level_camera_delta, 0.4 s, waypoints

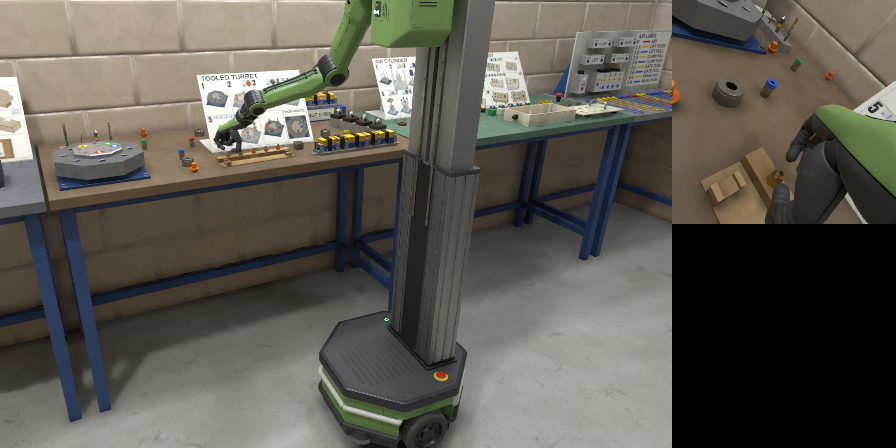R -371 579 1896, -5 100 3, -88 -6 46, 16, tips 17 25 106, 17 69 107, 6 44 75, -10 40 66. Base. Camera 1472, 1 41 91, 100 -3 0

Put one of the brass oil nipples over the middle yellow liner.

R500519499499498499492t501505499i501495499m500500498r500500499 B500500500
